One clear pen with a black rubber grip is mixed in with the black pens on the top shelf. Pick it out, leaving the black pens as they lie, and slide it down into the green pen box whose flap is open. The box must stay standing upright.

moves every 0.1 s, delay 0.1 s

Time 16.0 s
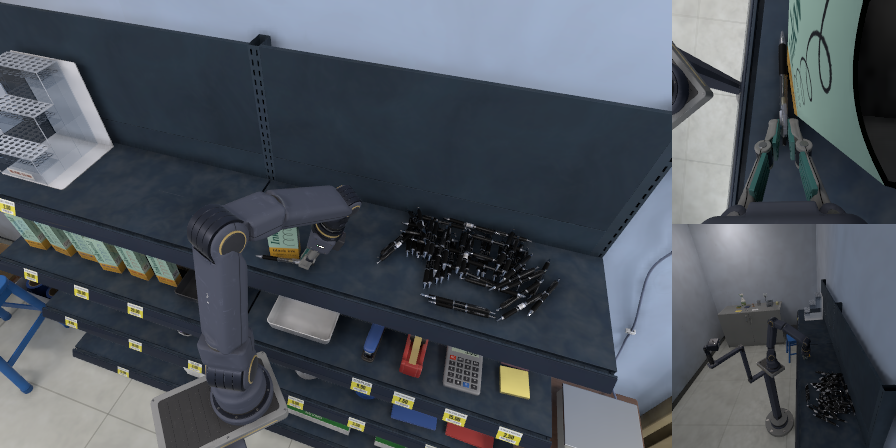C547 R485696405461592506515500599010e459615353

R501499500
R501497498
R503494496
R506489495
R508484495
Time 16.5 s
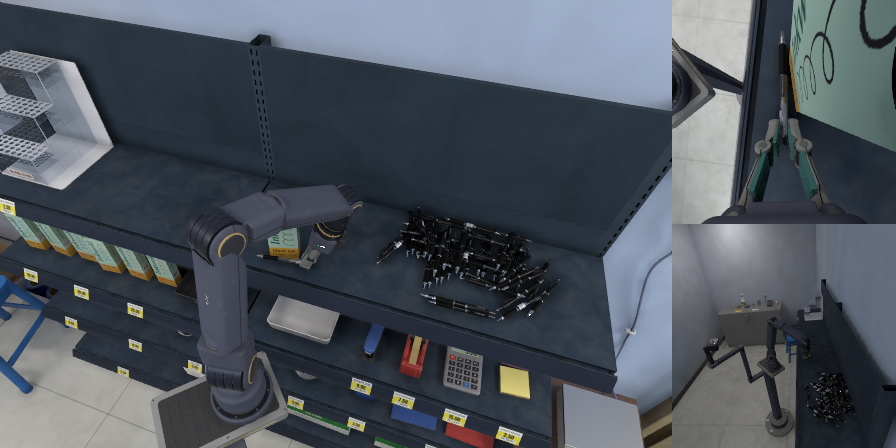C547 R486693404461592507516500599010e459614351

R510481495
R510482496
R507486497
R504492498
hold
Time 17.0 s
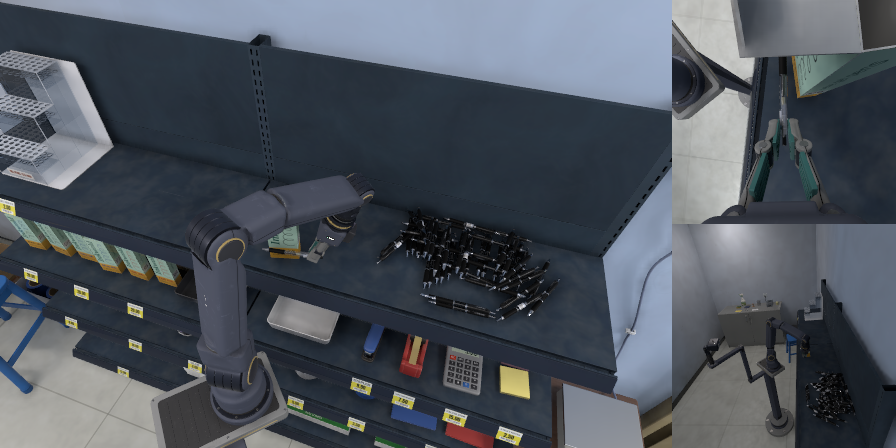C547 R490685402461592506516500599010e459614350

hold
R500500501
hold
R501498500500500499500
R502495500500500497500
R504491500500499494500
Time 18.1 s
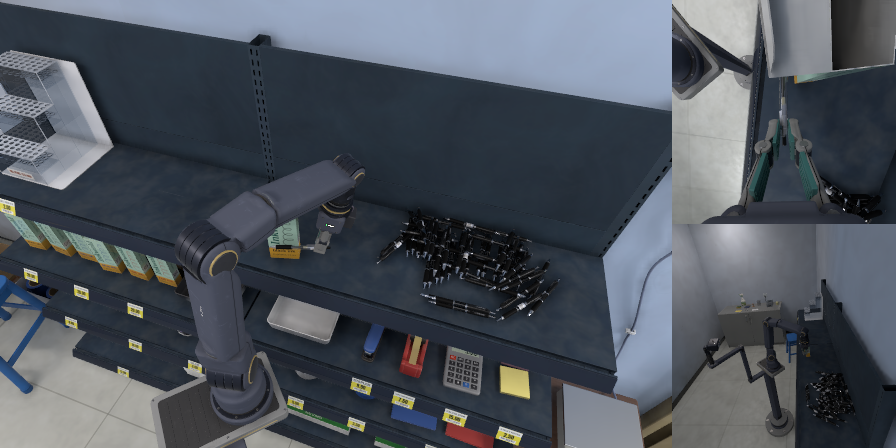C547 R495676402480598506512497599010e457613343

R510468500500497482500
R510468500500497482500e493500489
R509468501500497482500
R508468501500497481500
R505468502500497481500
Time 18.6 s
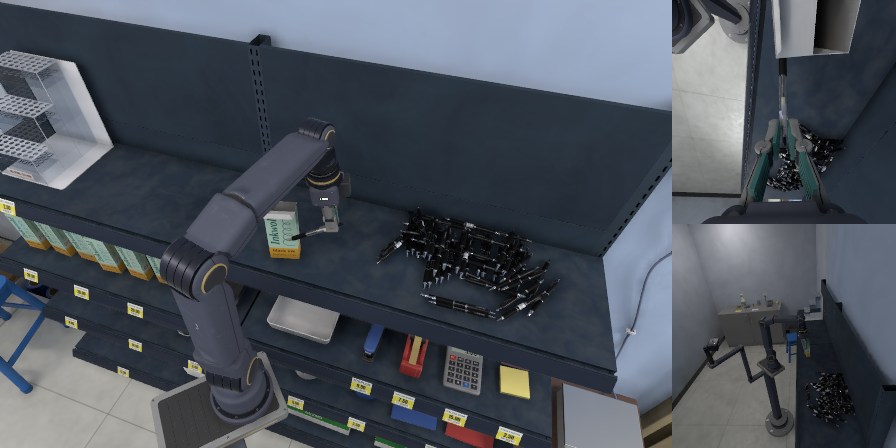C547 R501656402518598505504494600010e454613334

R504468501500497482500
R501469502500497482500
R498470503500497481500
R495471503500497481500
R492472505500497482500
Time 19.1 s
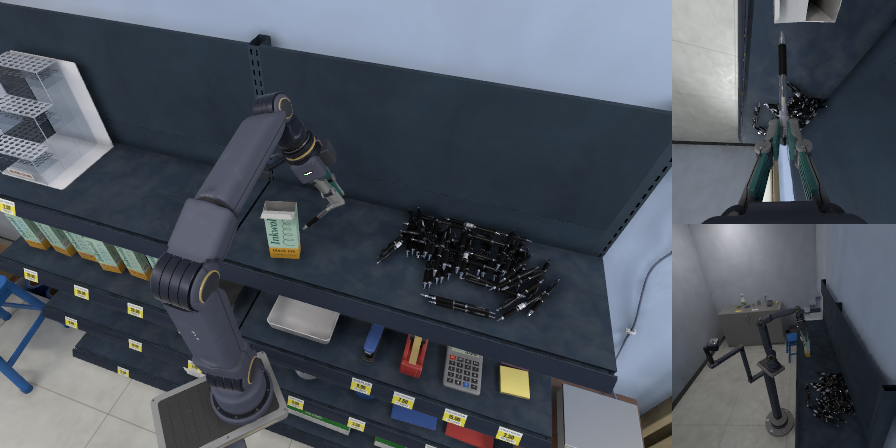C547 R502640403548587507497493600010e452613331

R488474506500497482500
R483476506500497481500e492500498
R477479508500497481500e490500500
R471482510500498482500
R465486511500498484500
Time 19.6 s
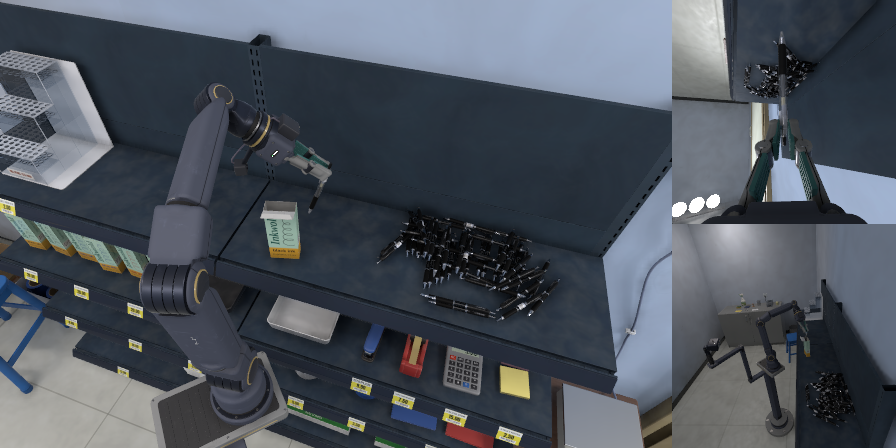C547 R493626406576564511489496599010e449613329

R461490511499497485500
R463494510499498487500
R467497510500499491500
R474499508500499494500
R483501505500499496500
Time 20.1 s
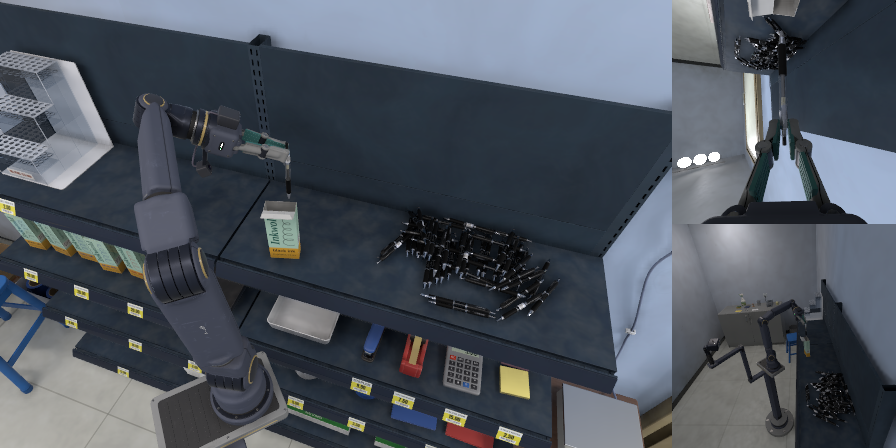C547 R473621412589543515484499599010e449613336

R491501503
R496501501
hold
hold
hold
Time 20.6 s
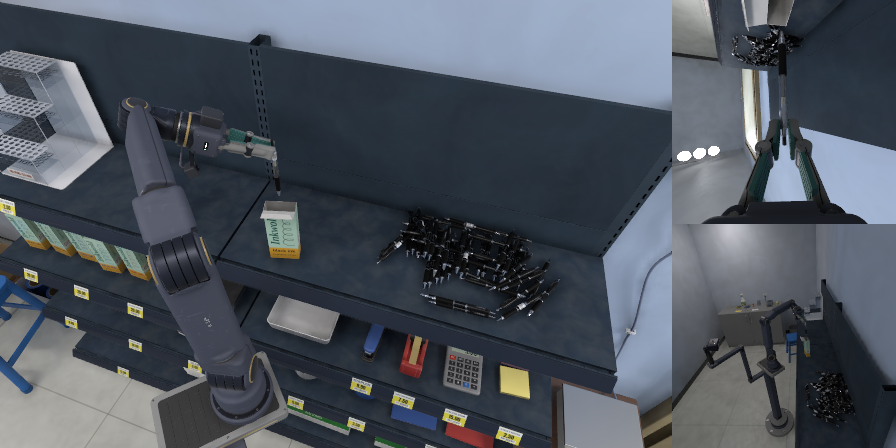C547 R468621413591539515483500599010e449613339

hold
R500503500
R500507500
R500512500
R500518501
R500522500
R500524500
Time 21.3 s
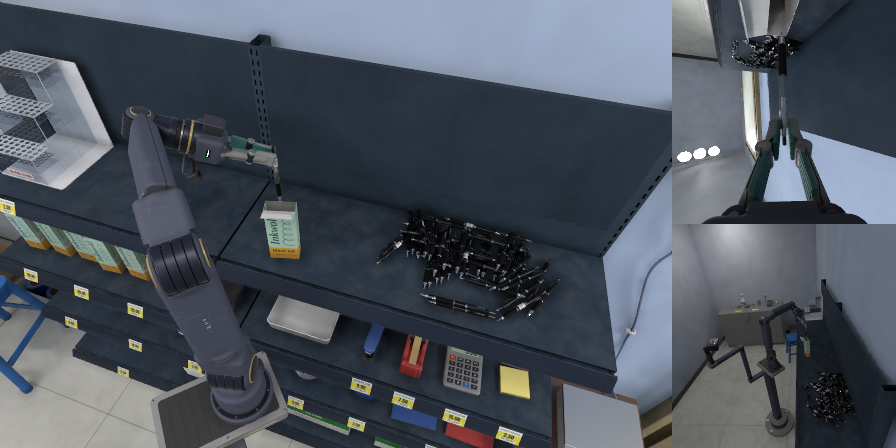C547 R468626413591539515483500599010e449613338

R500525500
R499525500
R499525500
R500525500
R500525500
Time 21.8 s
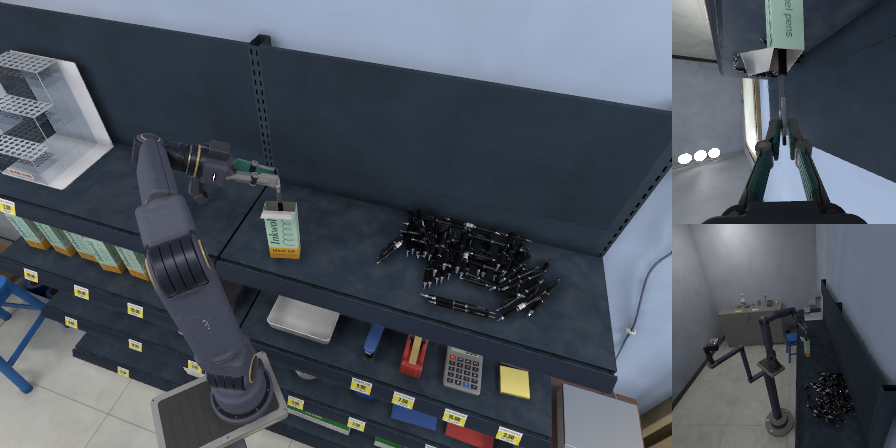C547 R468640413591539515483500599010e449613337

R500523500
R500520500
R500516500
R499510500
R499506500
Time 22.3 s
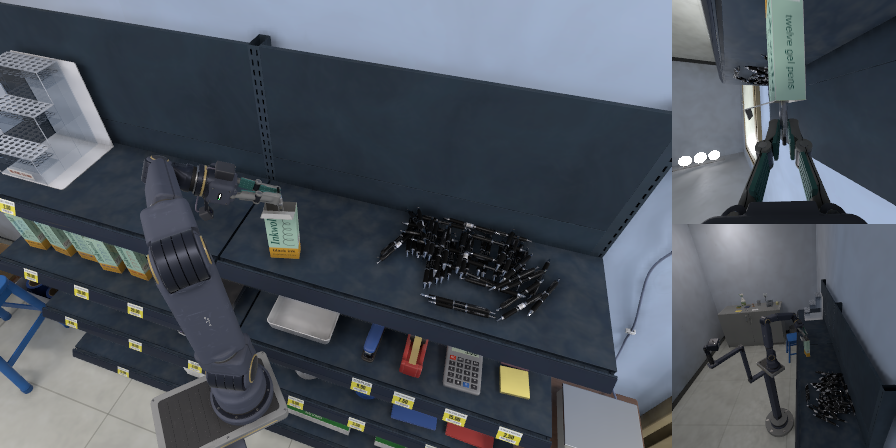C547 R468652413591539515483500599010e449613339

R500503500
hold
hold
R500500500500500500518
hold
hold
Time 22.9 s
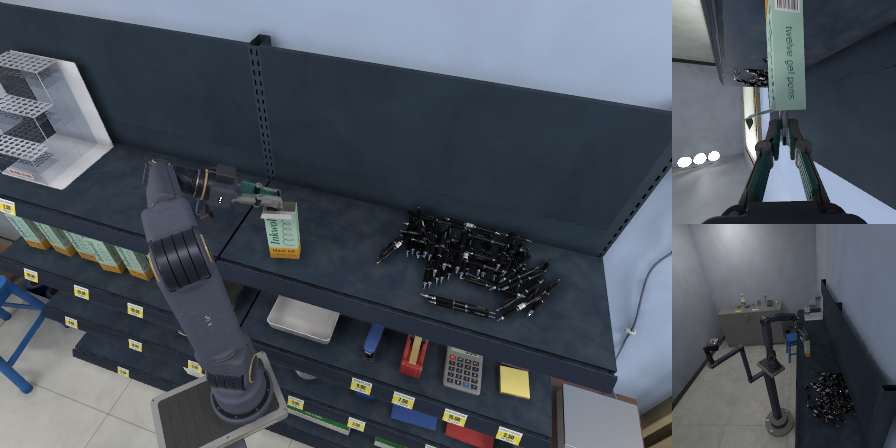C547 R468653413591539515483500599010e449613340

hold
hold
hold
R500498500
R499495500
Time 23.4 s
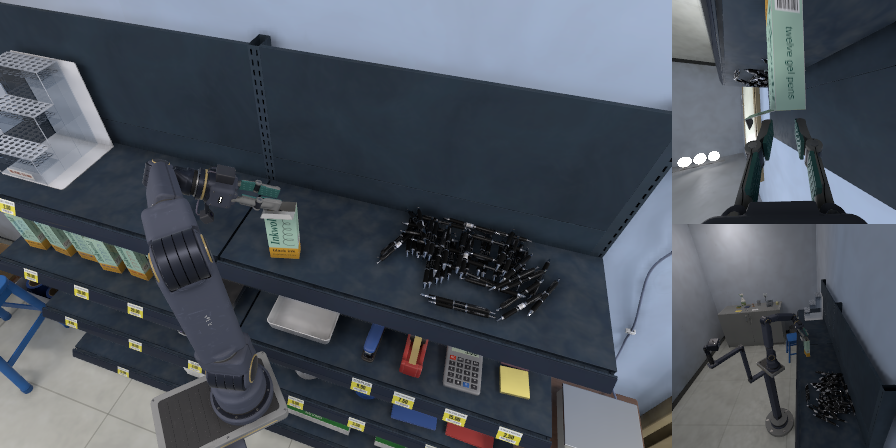C547 R468653413591539515483500599028e449613340

R497490499
R495484499
R491479499
R486476498
R484477497
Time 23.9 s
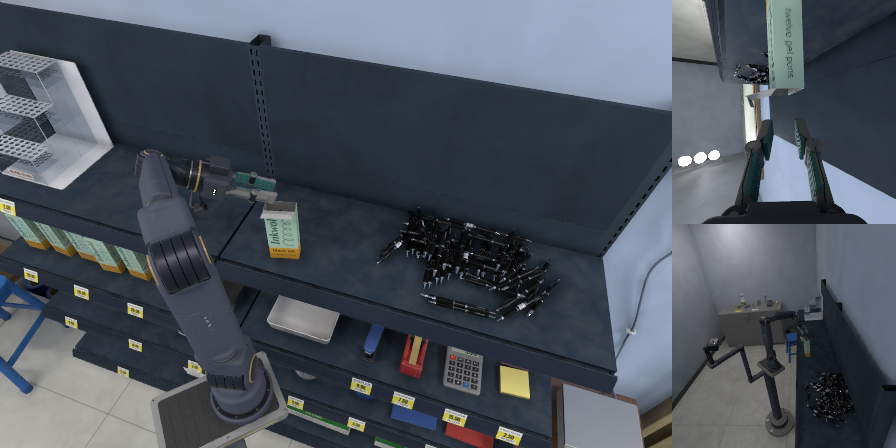C547 R466646413591540515483500599028e449613339

R483479497
R486484498
R490490499
R495495499
R498498499
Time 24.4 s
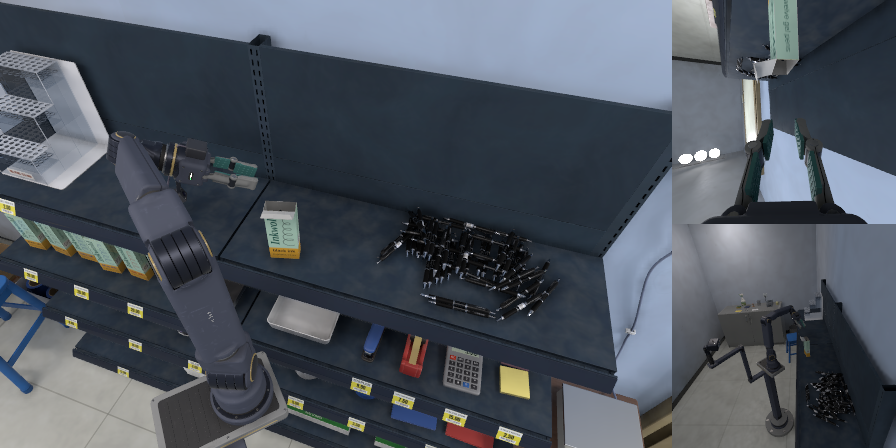C547 R458636412590540516483500599028e449613341

hold
hold
hold
hold
hold
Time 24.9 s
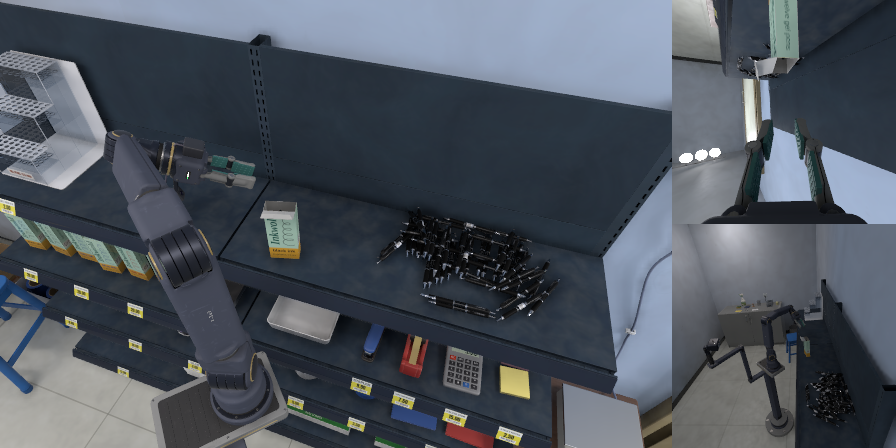C547 R457636411591539515483500599028e448613341

hold
hold
hold
hold
hold
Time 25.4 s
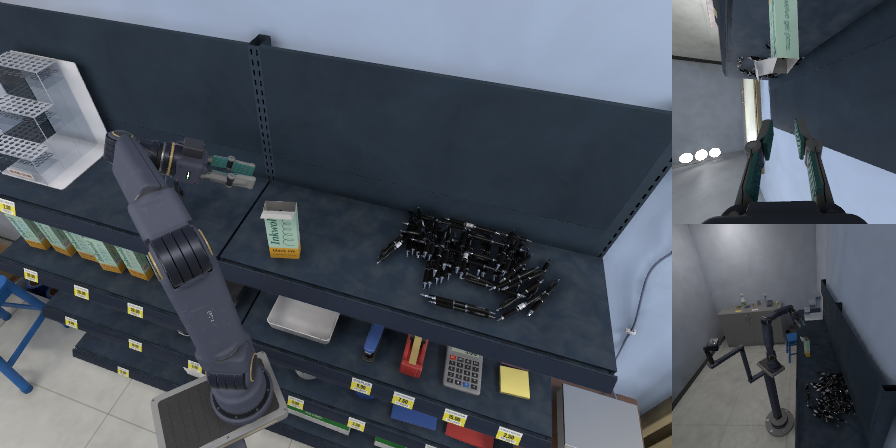C547 R457636411591539515483500599028e448613341

done
